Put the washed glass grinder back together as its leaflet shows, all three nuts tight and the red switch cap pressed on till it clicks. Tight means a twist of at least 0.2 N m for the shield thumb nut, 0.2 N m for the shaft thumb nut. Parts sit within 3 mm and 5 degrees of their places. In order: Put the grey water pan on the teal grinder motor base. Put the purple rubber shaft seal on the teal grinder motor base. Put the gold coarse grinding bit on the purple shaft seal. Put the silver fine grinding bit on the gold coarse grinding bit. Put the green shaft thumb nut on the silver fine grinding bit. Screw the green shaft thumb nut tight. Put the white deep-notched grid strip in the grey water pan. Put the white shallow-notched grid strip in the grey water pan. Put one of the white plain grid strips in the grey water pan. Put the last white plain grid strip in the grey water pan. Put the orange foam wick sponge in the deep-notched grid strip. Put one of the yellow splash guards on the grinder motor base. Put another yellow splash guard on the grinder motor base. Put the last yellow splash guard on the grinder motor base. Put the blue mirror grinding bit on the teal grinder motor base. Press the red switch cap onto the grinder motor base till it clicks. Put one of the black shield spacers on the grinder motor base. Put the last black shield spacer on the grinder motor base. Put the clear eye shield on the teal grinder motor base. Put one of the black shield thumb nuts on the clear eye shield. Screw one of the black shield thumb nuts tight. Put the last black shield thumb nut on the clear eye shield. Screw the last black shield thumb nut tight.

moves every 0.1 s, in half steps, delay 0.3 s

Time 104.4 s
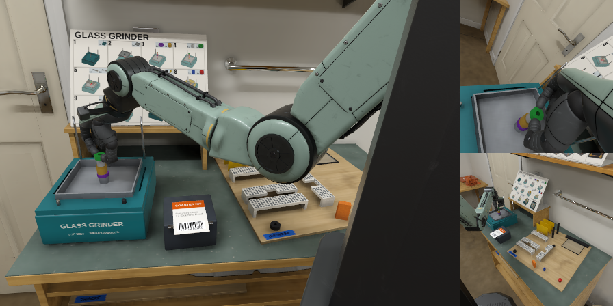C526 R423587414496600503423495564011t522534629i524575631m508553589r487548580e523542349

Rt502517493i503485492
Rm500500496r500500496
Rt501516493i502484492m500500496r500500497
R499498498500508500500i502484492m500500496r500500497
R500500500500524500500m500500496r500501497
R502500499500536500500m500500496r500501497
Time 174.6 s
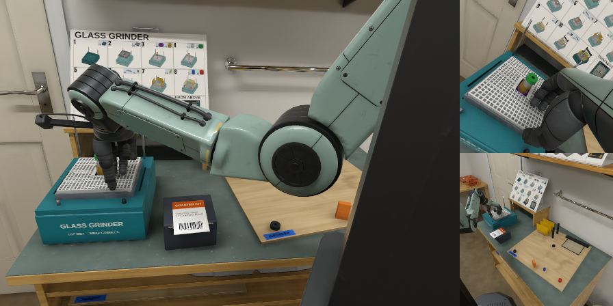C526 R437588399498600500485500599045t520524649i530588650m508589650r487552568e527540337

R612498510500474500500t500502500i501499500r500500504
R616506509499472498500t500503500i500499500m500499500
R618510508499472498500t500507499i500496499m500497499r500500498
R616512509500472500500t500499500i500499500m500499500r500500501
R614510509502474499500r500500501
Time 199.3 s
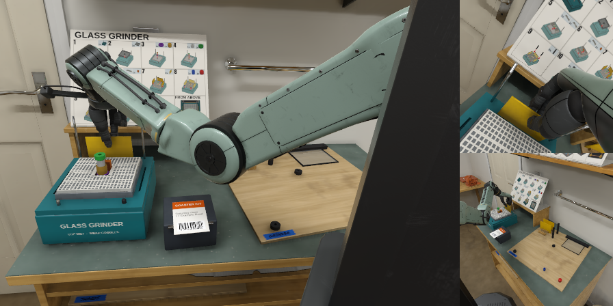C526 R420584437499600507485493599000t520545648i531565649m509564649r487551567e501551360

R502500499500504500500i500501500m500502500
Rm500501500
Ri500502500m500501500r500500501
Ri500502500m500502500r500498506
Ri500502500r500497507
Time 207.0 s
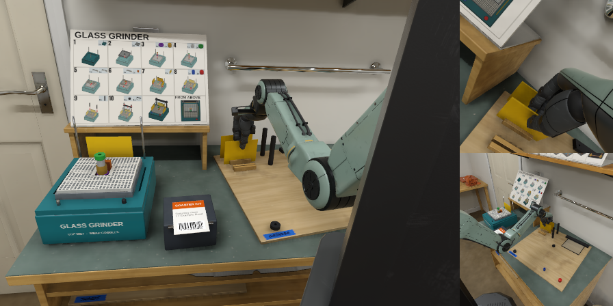C526 R514604484497599510470490595000t519545649i531564650m508565650r487549580e553572371

R500496500m499492497r500500497
R500480500t501515495r500500497
R499460498r500500497
R496440493500498500500r500500497
R490424485500494500500r500501497
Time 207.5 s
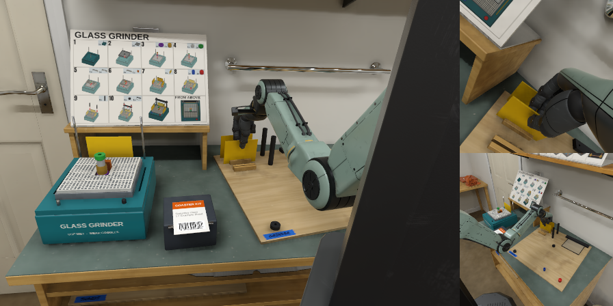C526 R514602484497599510470489595000t520548648i531565650m508564650r487549575e553572372

R477412469500490500500
R462410451500484500500r500501497
R448426432498476501500
R438446417497470499500r500501497
R429464408497468499500
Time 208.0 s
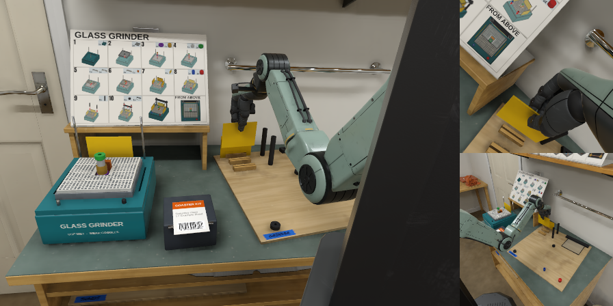C526 R511583479496599511465488593000t520548649i531565650m508564650r487550571e551570374

R427476407498468501500
R423480409498466501500
R417480411497464499500
R412480417497464499500
R408482422498464501500
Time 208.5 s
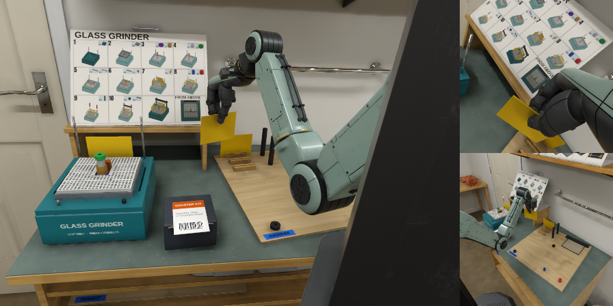C526 R490571453493599510438488577000t520548649i531565650m508564650r487551568e545572368

R404480427498464501500
R401480431498464501500
R399480438498464501500
R393480444498464501500
R389480449498466501500
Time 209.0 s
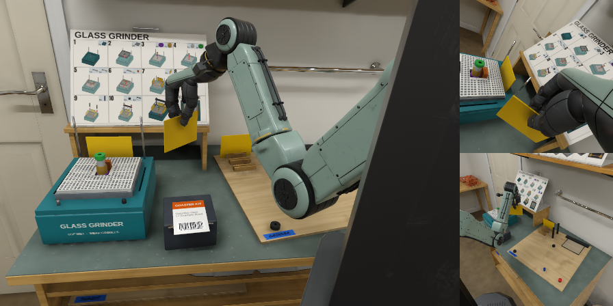C526 R465565432491599507415489552000t520548649i531565650m508564650r487551568e535570365

R388480454498466501500
R387478460498466501500
R384480466501466502500
R383484472501466502500
R384492474499468503500
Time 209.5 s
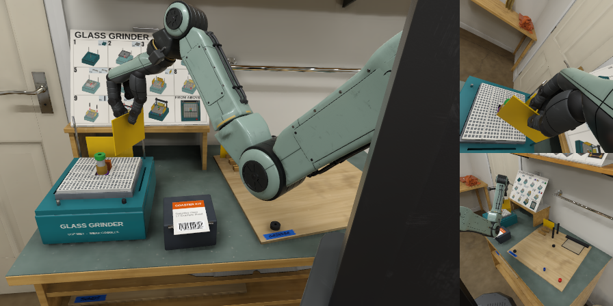C526 R435560418490599503403490522000t520548649i531565650m508564650r487551568e518560368

R396510477499472503500
R409530481499474503500t501515495i498493497r500501500
R431550486499480503500
R457568493502488503500
R478568495
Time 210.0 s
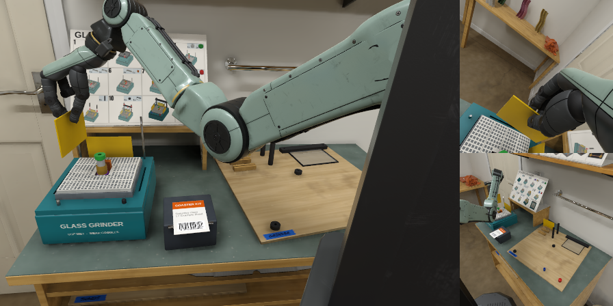C526 R405561411491600499401491493000t519548649i531565650m508564650r487551567e502544371

R493554497
R499534498499500503500
R500516500
hold
hold
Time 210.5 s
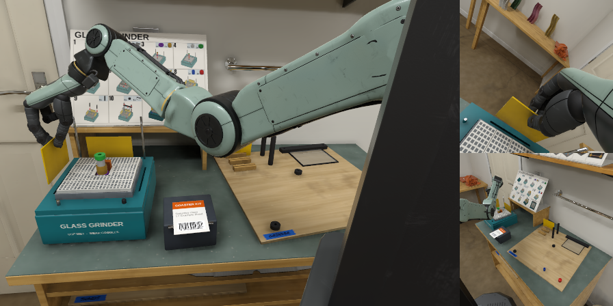C526 R399576409490599499401490487000t519548649i530565649m508564650r487552568e501544369

hold
R502502499504498495500
R502506499506496491500
hold
R500502500501498497500
R500500500
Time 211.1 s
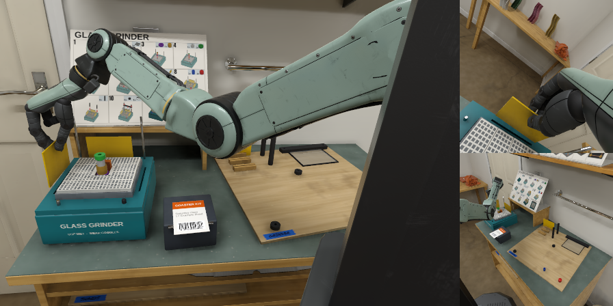C526 R399577409492600501401492486000t519548649i530565649m508564650r487552568e500543369

Rt500515495
hold
R497504499501500497500
R497508499501500494500
R497508499502498492500
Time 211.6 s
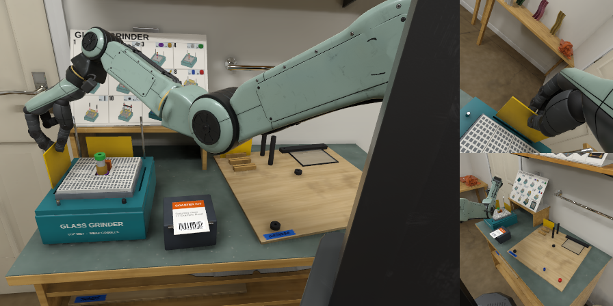C526 R399577410494600501401494484000t519548649i530565649m508564650r487552568e499542369

R496508501499498491500
R496508501500500493500
R497508499501500494500
R499510498
R500510500
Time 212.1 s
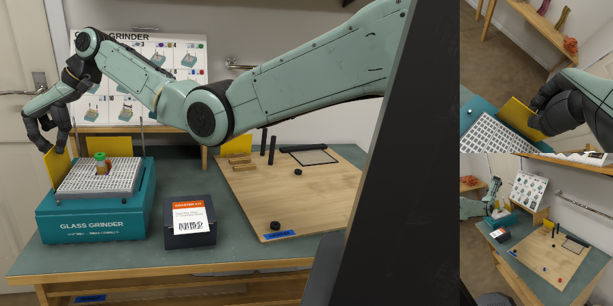C526 R398580410500600501401500483000t519548649i530565649m508564650r487552568e496537370

R503512501
R503516501499500498500
R498500501500500500500
R501500502
hold
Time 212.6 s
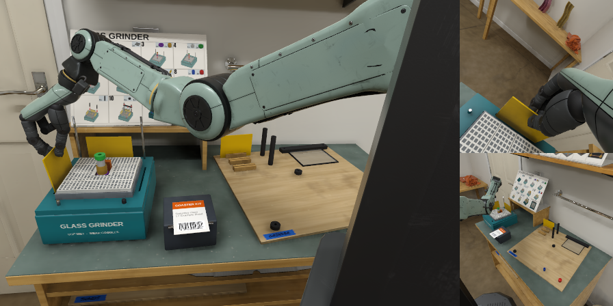C526 R398581409501600502401502483000t519548649i530565649m508564650r487552568e495536370

hold
R503500501499500498500
hold
hold
R500494500
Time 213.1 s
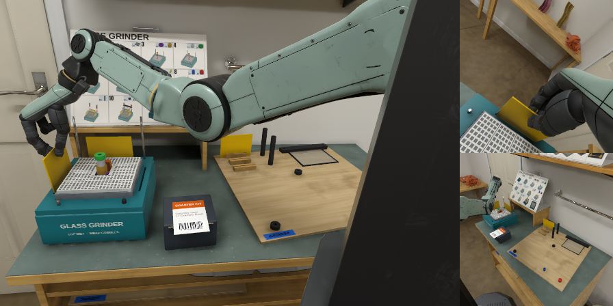C526 R398581410501600502401502483000t519548649i530565649m508564650r487552568e495537370

R502486499
R502482499
R500482500
R500482500
R500484500
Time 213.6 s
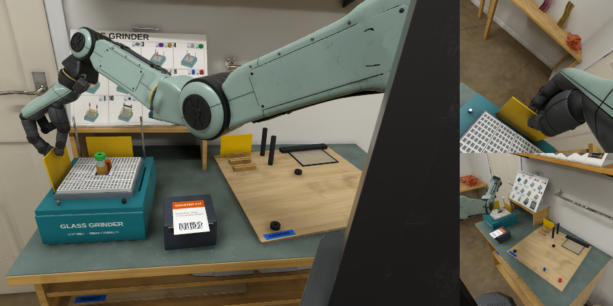C526 R398580410502600502401502483000t519548649i530565649m508564650r487552568e495536370

R500488500
hold
hold
hold
R504502499499500503500
